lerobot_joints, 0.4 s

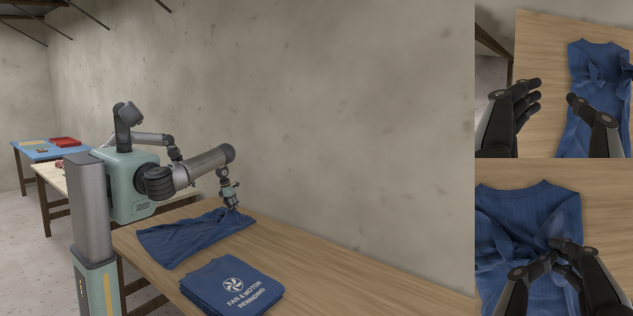R joints 102 3 -117 71 -71 6 -112, 638 -48 105, 19 -13 -97, 0 -99 13, 0, tips 0 -2 142, 23 1 144, 0 14 148, -23 1 144. L joints 109 58 -107 114 -65 -5 -124, 575 253 192, 38 -16 -91, -4 -99 15, 40, tips 0 29 145, 23 -28 147, 0 -28 147, -23 -29 146. Torso joints 722. Base. Camera -483 -1174 804, 70 67 -24, 70 -72 1
{"right_j1.pos": 101.8, "right_j2.pos": 3.0, "right_j3.pos": -117.5, "right_j4.pos": 71.3, "right_j5.pos": -70.8, "right_j6.pos": 6.4, "right_j7.pos": -112.1, "right_grip.pos": 0, "right_thumb_x.pos": 0.0, "right_thumb_y.pos": -2.1, "right_thumb_z.pos": 141.9, "right_index_x.pos": 23.0, "right_index_y.pos": 0.8, "right_index_z.pos": 143.8, "right_middle_x.pos": 0.0, "right_middle_y.pos": 14.1, "right_middle_z.pos": 148.2, "right_ring_x.pos": -23.0, "right_ring_y.pos": 1.2, "right_ring_z.pos": 143.8, "left_j1.pos": 109.2, "left_j2.pos": 58.0, "left_j3.pos": -107.3, "left_j4.pos": 114.4, "left_j5.pos": -64.8, "left_j6.pos": -4.8, "left_j7.pos": -124.5, "left_grip.pos": 32, "left_thumb_x.pos": 0.0, "left_thumb_y.pos": 29.4, "left_thumb_z.pos": 145.2, "left_index_x.pos": 23.0, "left_index_y.pos": -28.4, "left_index_z.pos": 146.6, "left_middle_x.pos": 0.0, "left_middle_y.pos": -28.3, "left_middle_z.pos": 146.6, "left_ring_x.pos": -23.0, "left_ring_y.pos": -28.5, "left_ring_z.pos": 146.4, "t1.pos": 721.5, "forward.pos": 0.0, "left.pos": 0.0, "turn_left.pos": 0.0}

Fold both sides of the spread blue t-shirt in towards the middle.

{"right_j1.pos": 98.6, "right_j2.pos": -6.5, "right_j3.pos": -119.5, "right_j4.pos": 63.8, "right_j5.pos": -71.5, "right_j6.pos": 4.0, "right_j7.pos": -109.3, "right_grip.pos": 0, "right_thumb_x.pos": 0.0, "right_thumb_y.pos": 6.3, "right_thumb_z.pos": 137.6, "right_index_x.pos": 23.0, "right_index_y.pos": -0.2, "right_index_z.pos": 143.8, "right_middle_x.pos": 0.0, "right_middle_y.pos": -0.3, "right_middle_z.pos": 142.8, "right_ring_x.pos": -23.0, "right_ring_y.pos": -0.9, "right_ring_z.pos": 142.8, "left_j1.pos": 109.2, "left_j2.pos": 58.0, "left_j3.pos": -107.3, "left_j4.pos": 114.4, "left_j5.pos": -64.7, "left_j6.pos": -4.8, "left_j7.pos": -124.5, "left_grip.pos": 32, "left_thumb_x.pos": 0.0, "left_thumb_y.pos": 29.8, "left_thumb_z.pos": 145.2, "left_index_x.pos": 23.0, "left_index_y.pos": -28.5, "left_index_z.pos": 146.5, "left_middle_x.pos": 0.0, "left_middle_y.pos": -28.9, "left_middle_z.pos": 146.6, "left_ring_x.pos": -23.0, "left_ring_y.pos": -29.2, "left_ring_z.pos": 146.3, "t1.pos": 721.5, "forward.pos": 0.0, "left.pos": 0.0, "turn_left.pos": 0.0}
